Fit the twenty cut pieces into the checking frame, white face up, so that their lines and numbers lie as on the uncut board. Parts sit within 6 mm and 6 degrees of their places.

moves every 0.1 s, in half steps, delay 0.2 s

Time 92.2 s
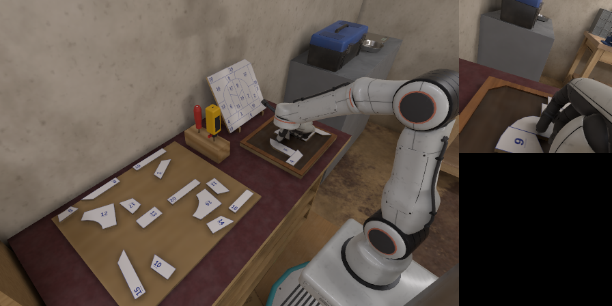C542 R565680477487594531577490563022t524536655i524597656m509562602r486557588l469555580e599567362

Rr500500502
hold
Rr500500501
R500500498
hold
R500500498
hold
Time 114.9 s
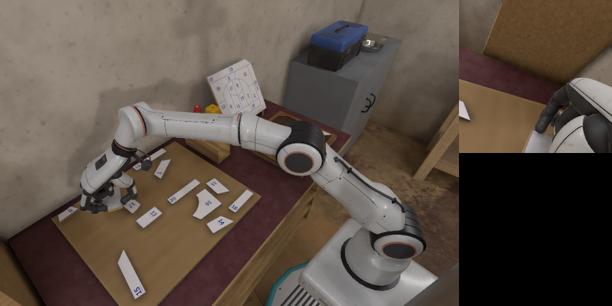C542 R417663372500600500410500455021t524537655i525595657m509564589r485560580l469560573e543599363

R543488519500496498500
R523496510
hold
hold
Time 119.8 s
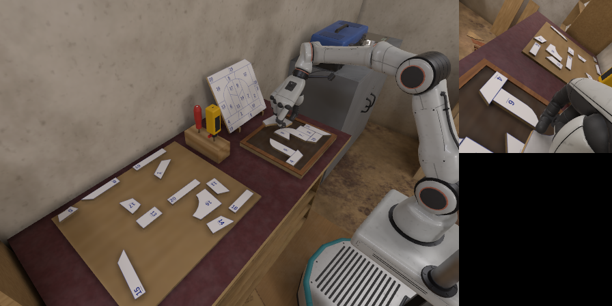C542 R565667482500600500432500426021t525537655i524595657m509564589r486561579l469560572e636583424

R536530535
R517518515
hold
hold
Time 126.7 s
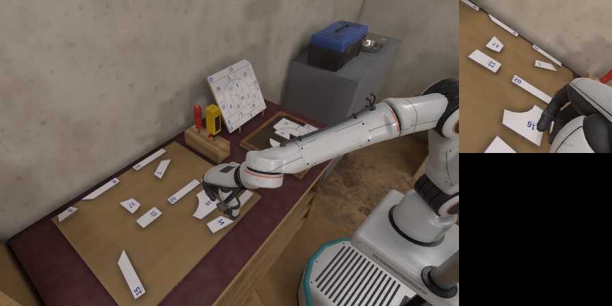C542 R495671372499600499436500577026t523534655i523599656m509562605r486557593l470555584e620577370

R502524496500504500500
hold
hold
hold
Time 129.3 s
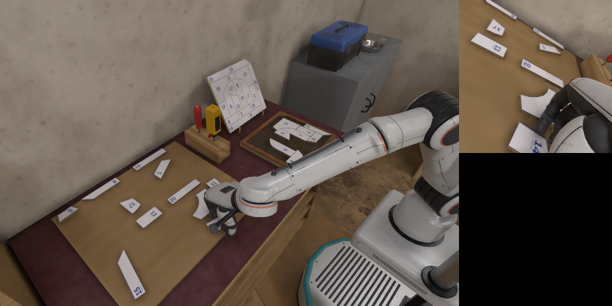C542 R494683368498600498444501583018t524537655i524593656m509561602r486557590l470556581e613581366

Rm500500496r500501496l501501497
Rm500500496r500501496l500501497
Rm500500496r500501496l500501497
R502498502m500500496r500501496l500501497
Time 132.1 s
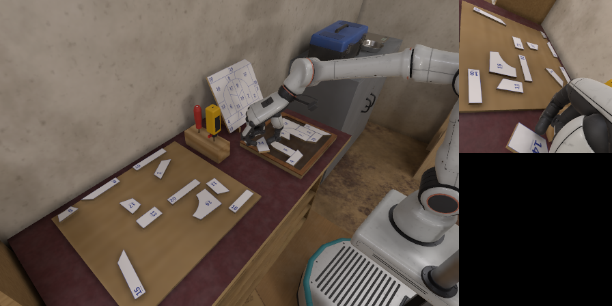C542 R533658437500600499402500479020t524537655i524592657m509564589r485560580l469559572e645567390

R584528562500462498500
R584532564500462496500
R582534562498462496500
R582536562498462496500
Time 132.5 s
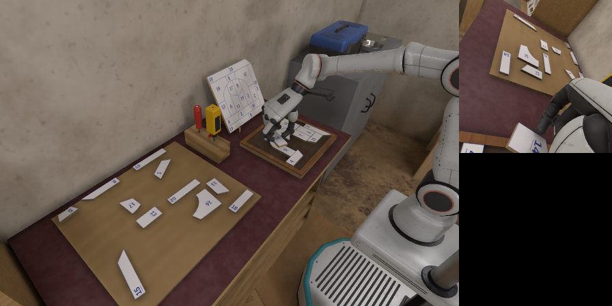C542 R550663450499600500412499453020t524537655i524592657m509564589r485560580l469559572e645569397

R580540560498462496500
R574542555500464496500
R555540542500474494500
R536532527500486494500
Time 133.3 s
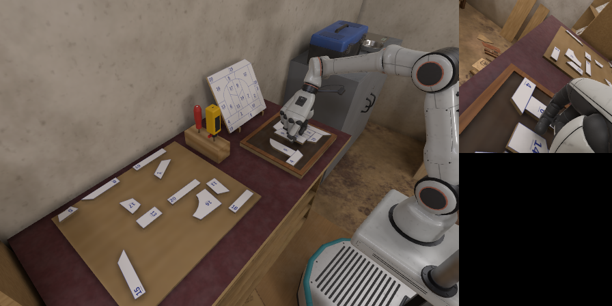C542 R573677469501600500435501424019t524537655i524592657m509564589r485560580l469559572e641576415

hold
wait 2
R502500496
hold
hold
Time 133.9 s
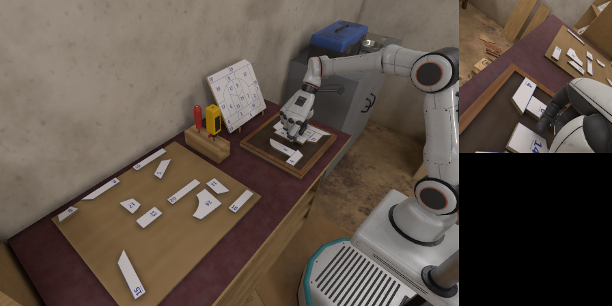C542 R574677469502600500435501424019t524537655i524592657m509564589r485560580l469559572e640576416

hold
R498500500500502498500
R496504500502502498500
R498506500502502498500
R502504498
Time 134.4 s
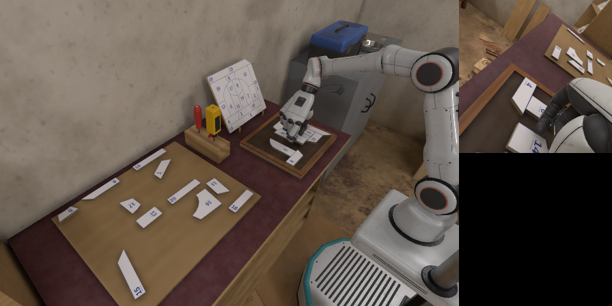C542 R573677469503600500435502424019t524537655i524592657m509564589r485560580l469559572e640576415

R502504500
R502506500
R502506502
R502506504
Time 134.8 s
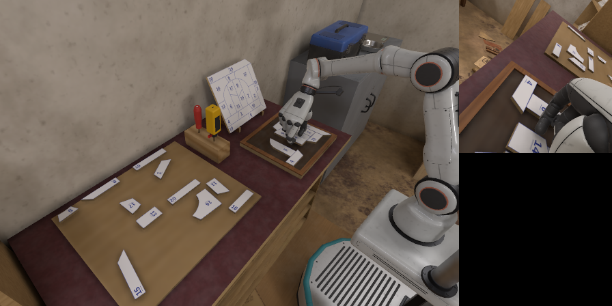C542 R573679469504600501434503425019t524537655i524592657m509564589r485560580l469559572e640577416

R500506504
Rt501510497i502491496
Rt500503499i500497499
R502498498t500499500i500501500
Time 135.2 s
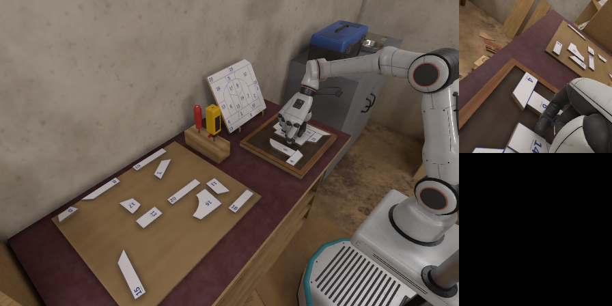C542 R573680470504600501434503425020t524537655i524592657m509564589r485560580l469559572e639577417

Rt500498500
Rt500497500i500503500
Ri499505500m500499505r500499502l501498503
Rt499500500m500498510r500499505l500499505
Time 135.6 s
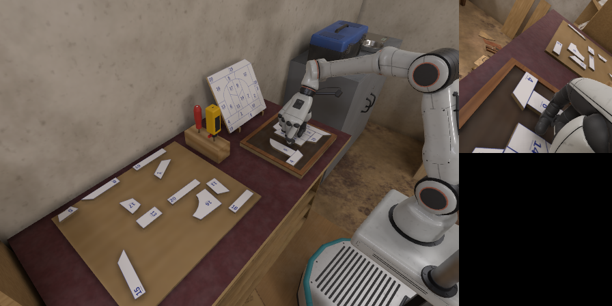C542 R573680470504600501434503425021t524536655i524593657m509564589r485560580l469559572e639577417

Rt500501500i500501500m500497511r501496507l501496506
Rm500500508r500498508l501498507
Rm500500506r500499506l501499506
Rr500501505
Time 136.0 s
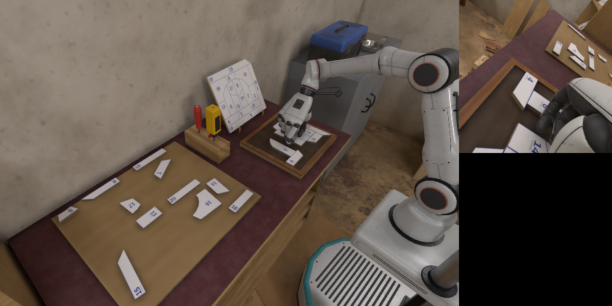C542 R573680470504600501434503425022t524535655i524597657m509561600r486557586l469556578e639577417

Rr500500503l501500503
Rm500500501r500500503
R500496498l500500501
R494484494
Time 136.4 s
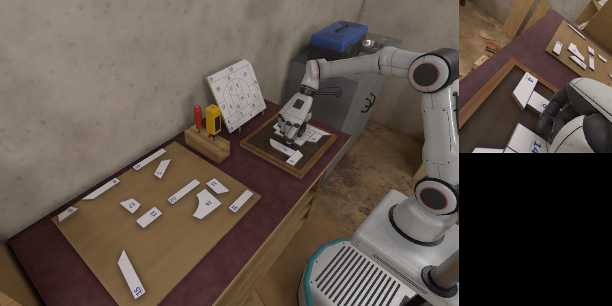C542 R573680470504600501434503425022t524536655i524597657m509562605r486557593l470555584e639577417

R485468487
R462460471
R439460453500502500500t500499500i500501500
R424468442
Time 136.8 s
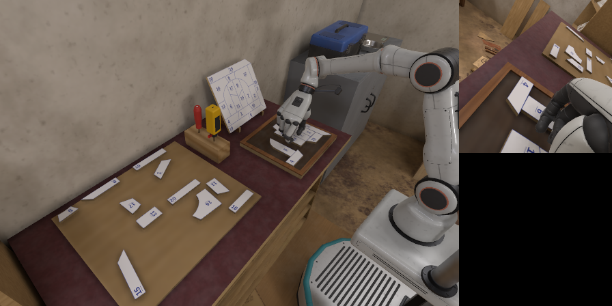C542 R570676468504600501434503425022t524536655i524597657m509562605r486557594l469555585e639577415

R420476440500504502500
R420484440500504504500
R418486440500504504500
R416488440
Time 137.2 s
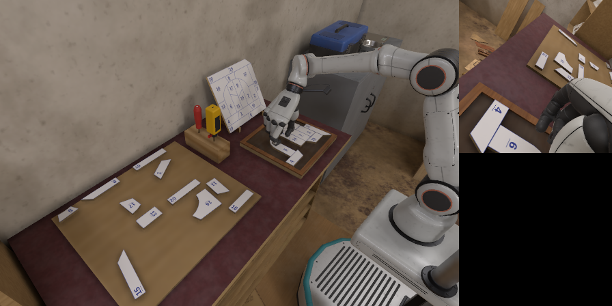C542 R553670456504600501432503426023t524535655i524598657m509562605r486557594l469555585e636576410

R418492440500504504500
R418498438
R418504440500504504500
R418510440500504504500
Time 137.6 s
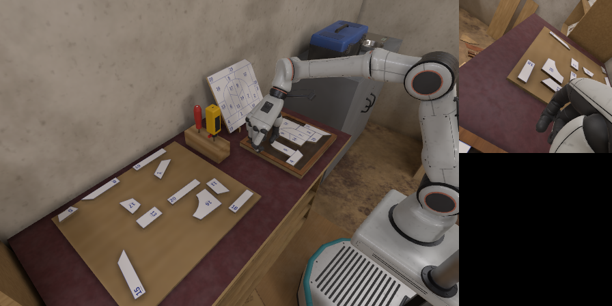C542 R535668443503600500431503428023t524535655i524598657m509562605r486557594l469555585e630576407

R418512440500504506500
R416512440
R418516442500504504500
R418518440500504504500
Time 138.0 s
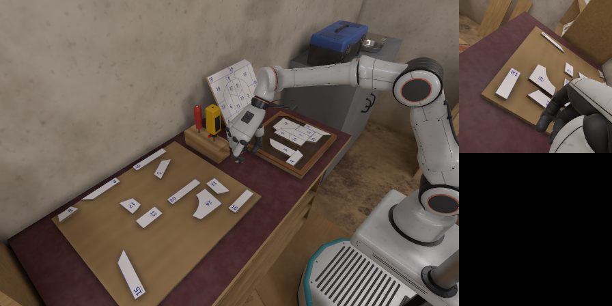C542 R517670429502600500429502430023t524535655i524598657m509562605r486557594l469555585e622580404

R420520440502504506500
R424524444
R428528449500502504500
R445530462
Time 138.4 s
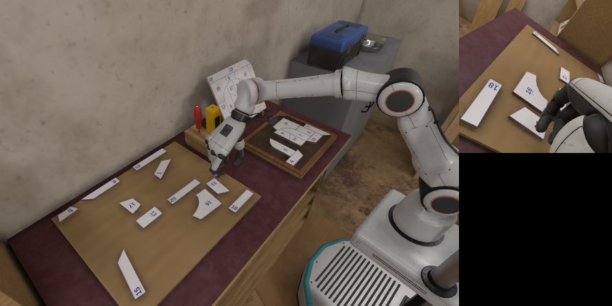C542 R499674416501600500427501431023t524535655i524598657m509562605r486557594l469555585e612585402

R468526476
R489514491
R498504498
hold
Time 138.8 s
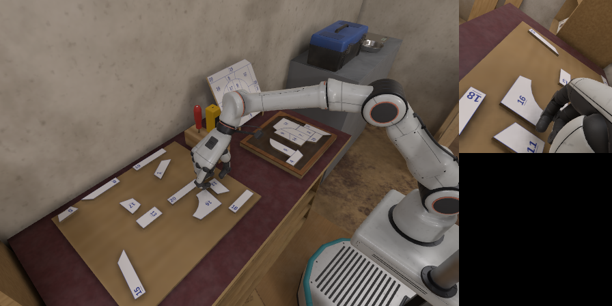C542 R488680408501600500427501432023t524535655i524598657m509562605r486557594l469555585e603592400

hold
hold
hold
hold
R504496502
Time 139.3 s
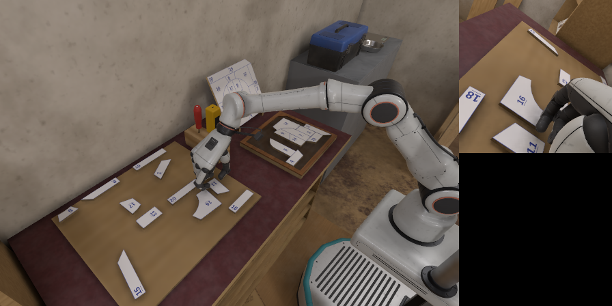C542 R488680408500600500427500432023t524535655i524598657m509562605r486557594l469555585e603592400

hold
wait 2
R500504498
R500510498500502502500
R500512498
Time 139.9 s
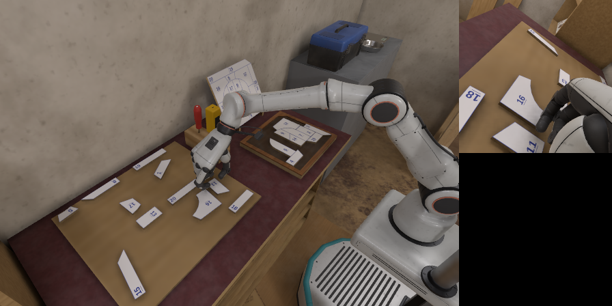C542 R488680409500600500427500432023t524535655i524598657m509562605r486557594l469555585e603592400

R502508500
R502504500
hold
R504502500t500504500i500497500
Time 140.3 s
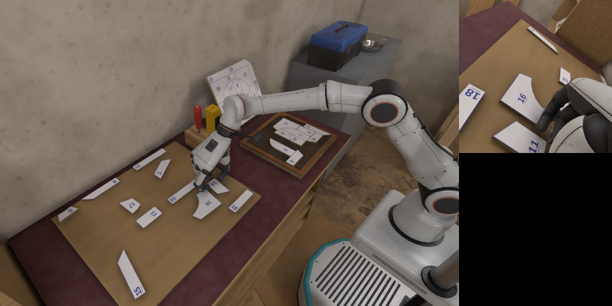C542 R488682408499600500426499433023t524535655i524598657m509562605r486557594l469555585e603592400

Rt500506500i500495500
Ri500495500
Ri501495500
Rt500501499i500497499r500500499
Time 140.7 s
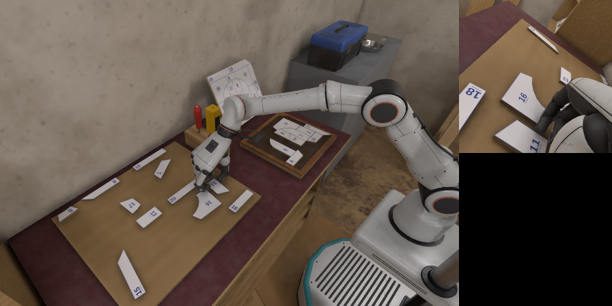C542 R488683409499600500426499433018t524539655i524595657m509562605r486557594l469555585e603592400

Rt500506497i501492496m500500496r500500496l501501497
Rt501512495i502488494l501501496
Rt501513495i502487494m500500495r500500496l501501496
Rt502515494i503486494m500500495r500500496l501501496
Rr500500496
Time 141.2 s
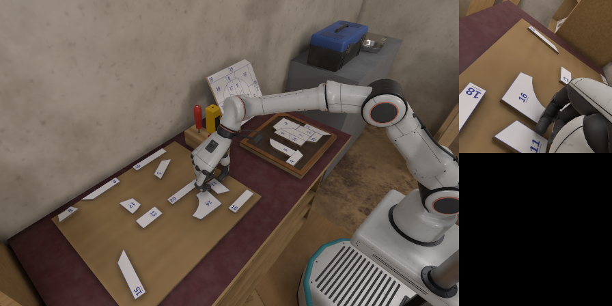C542 R488683408499600500426499433018t524538655i524593657m509562601r486557590l470556581e603592400

Rm500500496r500501496l500501497
Ri502486494m500500496r500501496l500501497
hold
R502494500m500500496r499501496l500501497
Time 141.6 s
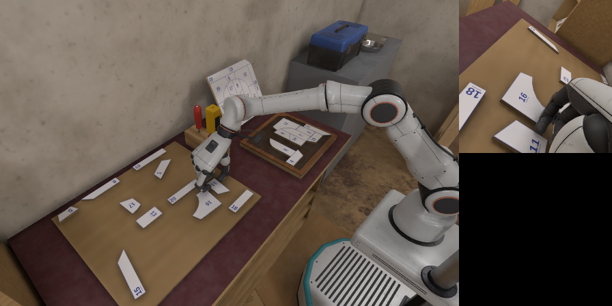C542 R488683409499600500426499433018t524538655i525593657m509562596r486558585l470558577e603592400

R504478502
R508460503500502500500m500501497r499501497l500501497
R514450505500516500500
R517452509500530498500m500502498r500502499
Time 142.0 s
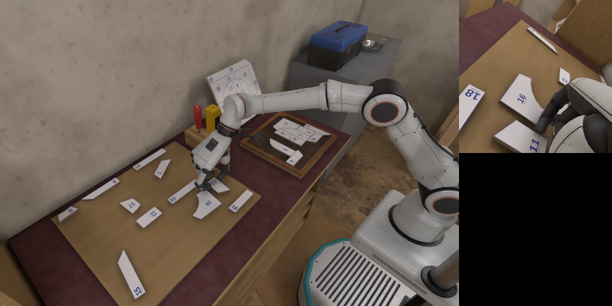C542 R488680409499600500426499433018t524538655i525593657m509562591r486559581l469559574e603592400

R523456512500536498500
R527458514502536500500
R531462518502538500500
R535466521500538500500
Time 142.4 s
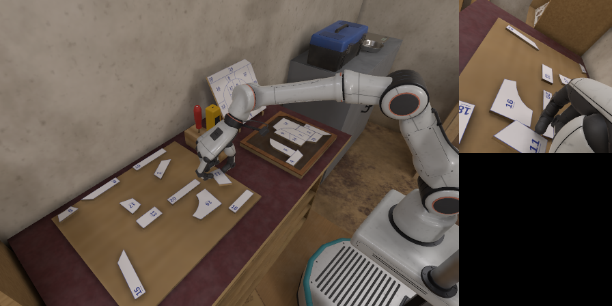C542 R492671411500600499413500450019t524538655i525593657m509564589r486560580l469559572e611585398

R537470521500538500500
R539474521502538500500
R540478523502536498500
R542480525502536498500
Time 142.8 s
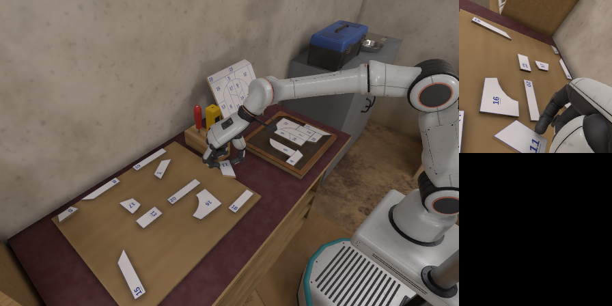C542 R499664416499600499403499478019t524538655i525593657m509564589r486560580l469559572e623576394

R542482525502538498500
R542484525502538498500
R544488525502538498500
R544490525502536498500
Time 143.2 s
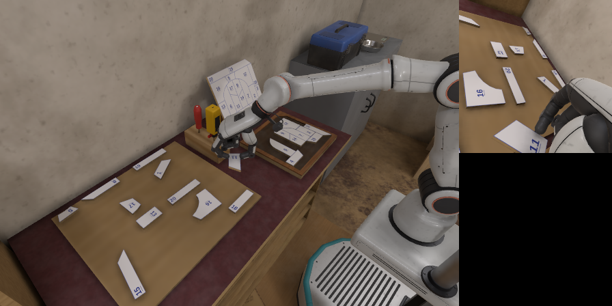C542 R507660421499600499400500506019t524538655i525593657m509564589r486560580l469559572e633571390

R544490525502538498500
R544492527502538498500
R544494527502538498500
R544496527502538498500
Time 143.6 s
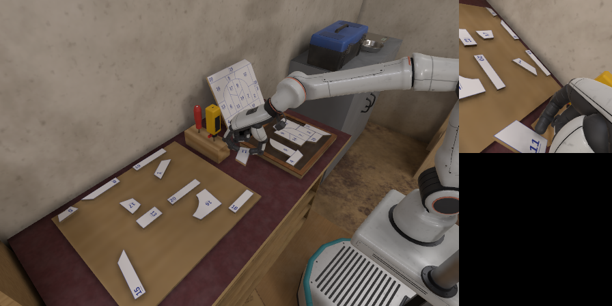C542 R516658427499600498406500535019t524538655i525593657m509564589r486560580l469559572e642568386

R544496527502538498500
R546498527502538496500
R544500527502538496500
R544502527502538498500
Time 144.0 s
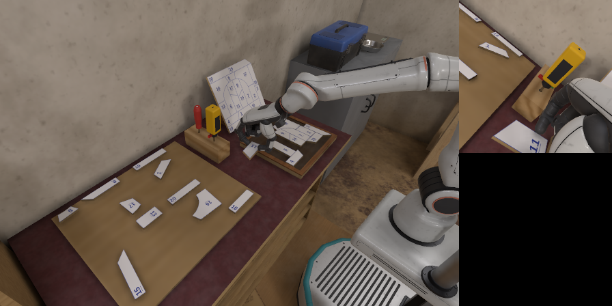C542 R525657433498600498420500560019t524538655i525593657m509564589r486560580l469559572e649566383

R544506527502538498500
R542508527502536496500
R536512525502534496500
R532514522502532498500
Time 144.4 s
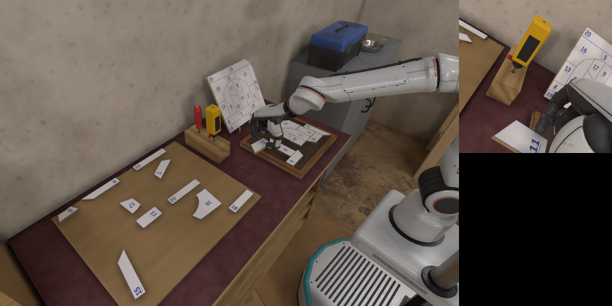C542 R534658438497600498440500580019t524538655i525593657m509564589r486560580l469559572e653565382

R534508523502530498500
R540500523500534498500
R542496523500536498500
R544494523500538496500
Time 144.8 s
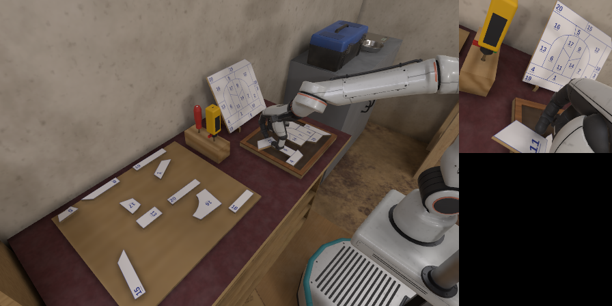C542 R541660443497600499461500592019t524538655i525593657m509564589r486560580l469559572e654565381

R546492525500538496500
R546494525502538498500
R544496523502538498500
R544500523500538498500
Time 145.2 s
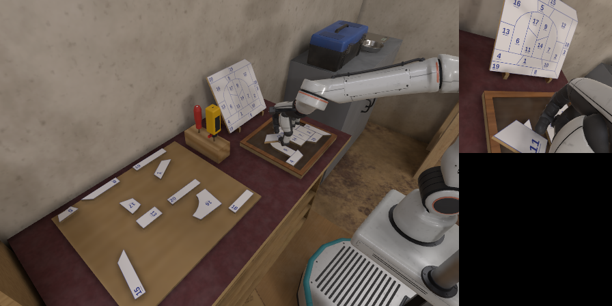C542 R551659449496600499488501599019t524538655i525593657m509564589r486560580l469559572e654565381

R544504523500538498500
R546510523500540496500
R543518521500538496500
R537526521500538498500
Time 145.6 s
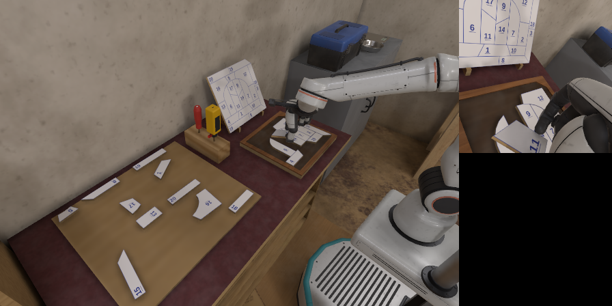C542 R560660454496600500517500599019t524538655i525593657m509564589r486560580l469559572e654565382

R533532516500538498500
R527538514500538498500
R519544509500538498500
R514544505500536498500
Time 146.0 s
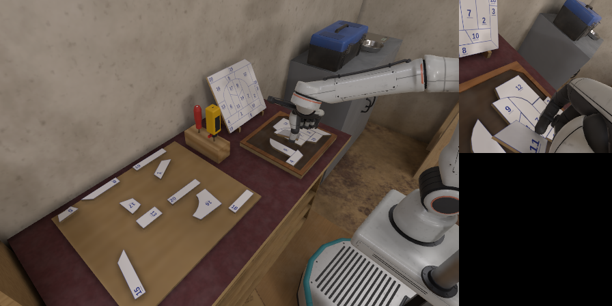C542 R568666458496600501544501590019t524538655i525593657m509564589r486560580l469559572e649566384

R508540503500526498500
R506532502500514500500
R504518500500506500500
hold
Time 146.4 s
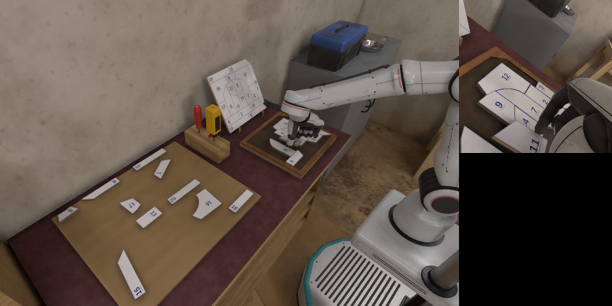C542 R570675459497600502563500577019t524538655i525593657m509564589r486560580l469559572e641568388

hold
hold
R500504500500502500500
R500510498502504500500
R500510498502504498500
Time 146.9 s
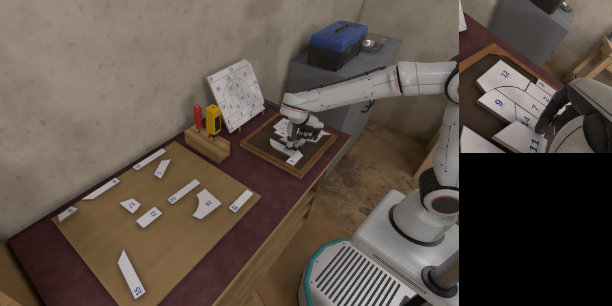C542 R570676459497600502565500576019t524538655i525593657m509564589r486560580l469559572e639569389

R502506498
R502504500
R502504500
R502504500
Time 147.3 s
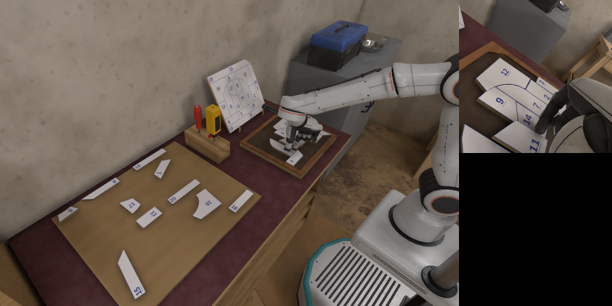C542 R570678459498600503567499575019t524538655i525593657m509564589r486560580l469559572e637570390

hold
R504502500
R504502500t501511496i501489496
R502502500t500504499i500496499
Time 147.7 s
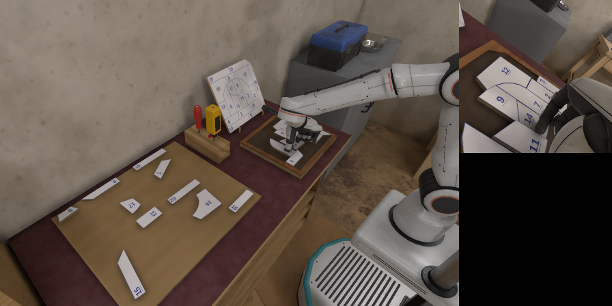C542 R570679459498600503567499575019t524538655i525593657m509564589r486560580l469559572e637570390

Rt500499500i500501500
Rt500498500
Rt500497500i500503500
Ri500504500m500499505r500499502l501498503
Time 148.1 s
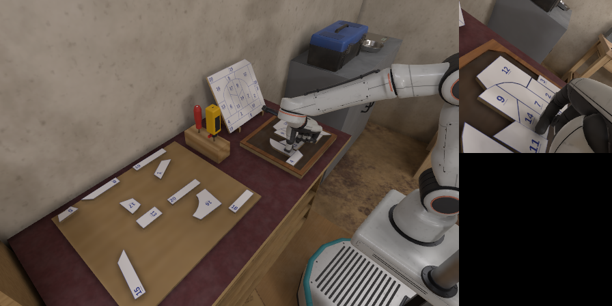C542 R570680459498600503566499575019t524538655i524593657m509564589r486560580l469559572e637570390

Rt499499500m500498510r500499505l500498505
Ri499501500m500497511r500496507l501496505
Rm500500508r500498508l501498506
Rm500500506r500499506l501500505
